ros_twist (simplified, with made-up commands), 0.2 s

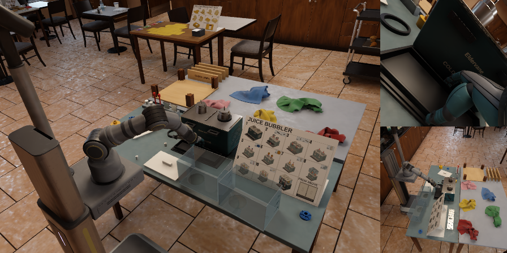R 541 -119 32, -1 0 -100, 100 3 -1, 71, tips 12 -1 104, 18 83 105, 3 83 105. Base. Camera -408 -886 1005, 64 54 -55, 61 -79 -7

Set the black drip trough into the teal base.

twist: {linear: {x: -0.001, y: 0.002, z: -0.001}, angular: {x: -0.01, y: -0.01, z: 0.01}}
gripper: {position: 0.056}
thumb: {thumb_x: -0.006, thumb_y: -0.042, thumb_z: -0.002}
index: {index_x: -0.002, index_y: 0.025, index_z: -0.002}
middle: {middle_x: 0.002, middle_y: 0.013, middle_z: 0.001}
cmd_vel: {linear: {x: 0.000, y: 0.000}, angular: {z: 0.00}}
